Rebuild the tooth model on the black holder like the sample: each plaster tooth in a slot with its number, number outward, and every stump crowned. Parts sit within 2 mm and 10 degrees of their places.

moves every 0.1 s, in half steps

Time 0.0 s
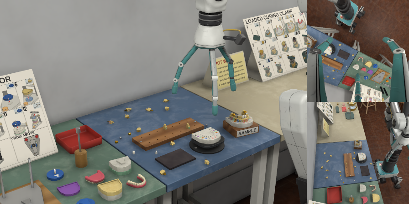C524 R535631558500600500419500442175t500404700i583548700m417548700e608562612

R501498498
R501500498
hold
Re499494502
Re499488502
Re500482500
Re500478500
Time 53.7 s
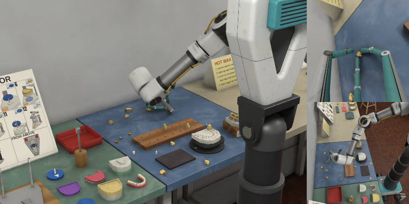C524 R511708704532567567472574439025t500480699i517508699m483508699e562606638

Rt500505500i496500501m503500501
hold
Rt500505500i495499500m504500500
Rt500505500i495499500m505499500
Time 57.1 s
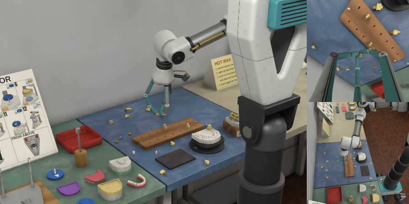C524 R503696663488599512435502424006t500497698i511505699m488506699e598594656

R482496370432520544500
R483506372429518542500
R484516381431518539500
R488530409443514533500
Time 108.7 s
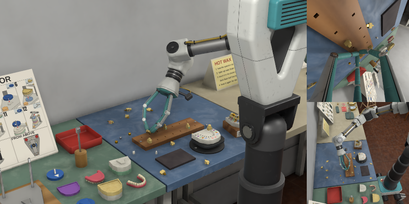C524 R496704647460572444463431437002t500499697i510504698m490504698e599613648

hold
R500500497t500498501i498500499m503500499
hold
R501502496
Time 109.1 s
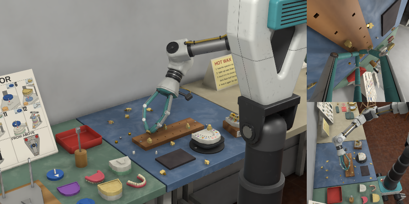C524 R496704647460572444463431437003t500498698i510505698m490504698e599613647

Rt500501499i495499498m505499498
R501500496t500504498i491496497m509496497
R500500497
hold
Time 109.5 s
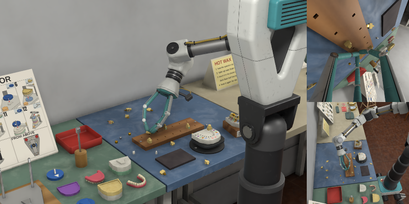C524 R496705647460572444463431437002t500499697i510504698m490503698e599614647

Rt500498501i498500500m503500499
Rt500499500i496499499m505499498
Rt500503499i491497497m509497497
Rt500503499
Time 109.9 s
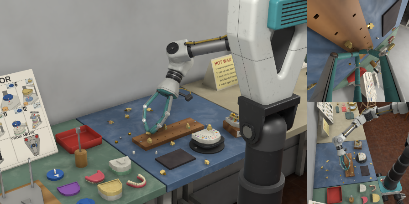C524 R496705647460572444463431437002t500500697i510504698m490504698e599614647

hold
hold
hold
Rt500500499i493498497m507498497
Rt500491501i499501499m501501499
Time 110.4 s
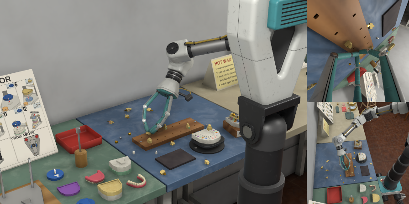C524 R496705647460572444463431437002t500499697i510504698m490503698e599614647

Rt500483503i505505501m495505501
Rt500483503i507506502m493506502
R501500498t500484503m493505502
Rt500484503m497502500
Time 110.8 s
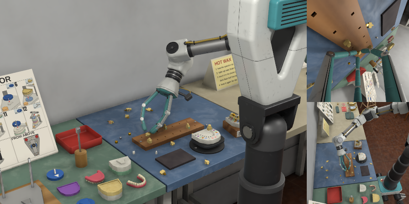C524 R495704647460572444464431437020t500490697i517510700m483510700e599613647

Rt500483504
Rt500482504
Rt500480504
Rt500479504
R504506501504502498500t500478505e501494506
R504506501506504495500t500477505
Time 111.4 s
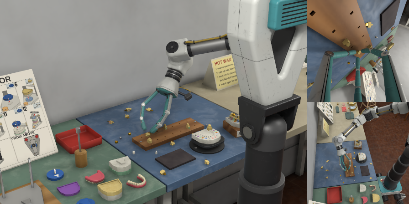C524 R495703646460572444464431437022t500487697i517510700m483510699e599613648

R504504498512508487500t500476505
R504500495520512480500t500475505
R503498492527518470500t500475506
R501496488532522467500t500476505
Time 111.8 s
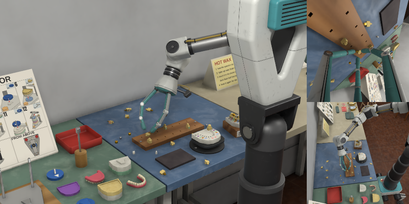C524 R495703646464580453454441434025t500483698i517510700m483510699e601609650

R501496486536524462500t500477505
R499498484537524460500
R498502483537526460500
R498504483537526460500t500486502
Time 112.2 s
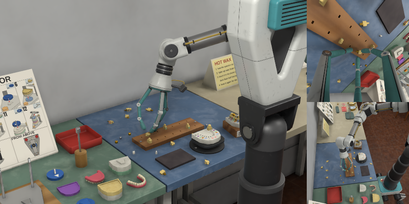C524 R495702646478594474435466432032t500472701i517510700m483510699e597603653

R496506485539526461500t500490501
R494506485539526461500t500494501e414486485
R494506488531522468500t500499500
Rt500503500
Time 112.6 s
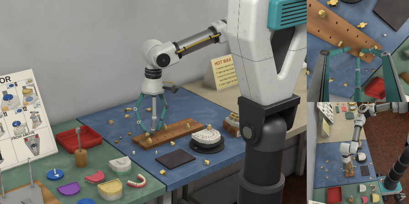C524 R495703645496600496422494438036t500465702i517510700m483510699e585600651

Rt500510499
R501496498504502498500t500512498
Rt500509498
Rt500505499
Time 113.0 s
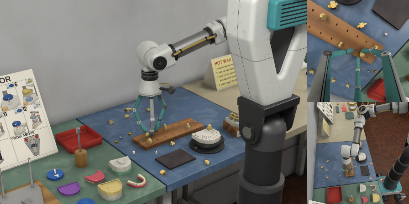C524 R495703645500600500420500440028t500478700i517510700m483510699e582600650

hold
hold
hold
R500488497
R500478497
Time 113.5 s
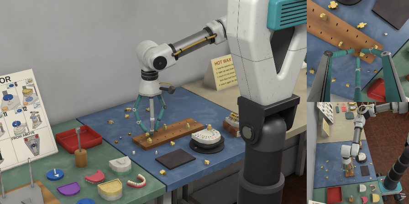C524 R495703645500600500420500440026t500480700i517510700m483510699e582600650

R500464497
R500456497500496500500
R496462495500480500500
R493476492501460498500
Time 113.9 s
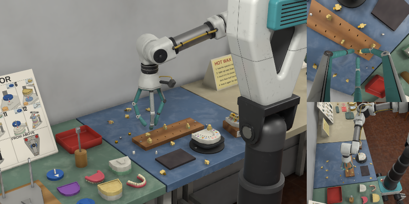C524 R495697645500600500423500436026t500480700i517510700m483510699e583597652

R492496491501444498500
R489510492500442500500
R492512494500456500500
hold
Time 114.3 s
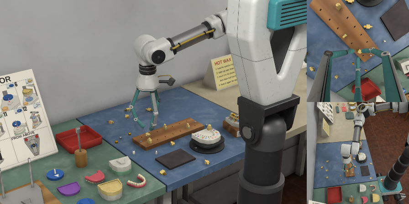C524 R493698644500600500445500416026t500480700i517510700m483510699e581596651

hold
hold
hold
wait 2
R501510496e498500499
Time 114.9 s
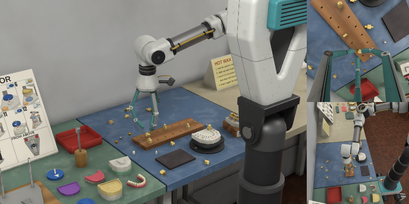C524 R493698644500600500447500415026t500480700i517510700m483510699e580596651

R501522496
R501530496
R501528496500498500500
R501520498
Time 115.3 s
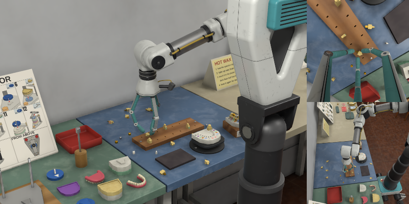C524 R494703644500600500447500415026t500480700i517510700m483510699e580598651

R500514497
R500508497
hold
hold
Rt500504500i497498500m502499501
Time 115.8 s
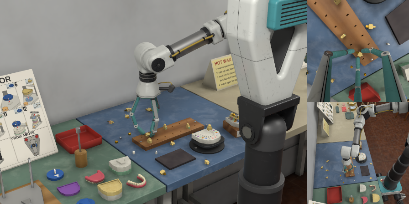C524 R494704644500600500447500415026t500480700i517510700m483510699e579599650

Rt500506500i495497500m504498501
Rt500506500i495497500m504497500
Rt500506500i495497500m506497500
Rt500506500i495497500m506497500
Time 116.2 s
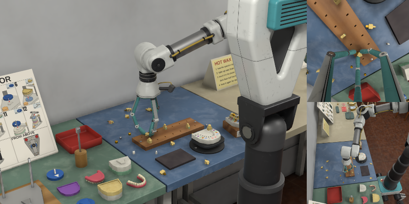C524 R494704644500600500447500415015t500487700i512507700m487508700e579599650

Rt500503498i496498498m504498498
Ri496498498m504498498
hold
hold
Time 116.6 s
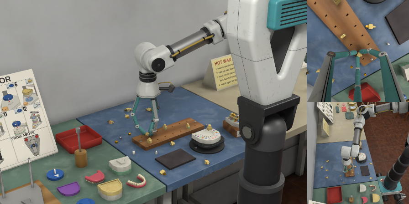C524 R494704644500600500447500415012t500490698i512505700m487506700e579599650

hold
R500498497500490500500
R500498497500478500500
R498498499500464500500
